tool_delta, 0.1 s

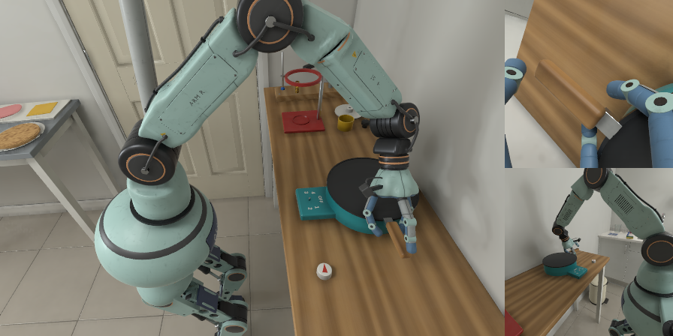R 281 555 370, 1 84 -54, -2 54 84, 73, tips 0 -77 146, 25 15 148, -23 14 147. Base. Camera 625, -5 67 74, 100 8 0

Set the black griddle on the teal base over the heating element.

R499487486496499501488t500524500i502500499m496501500 B500500500
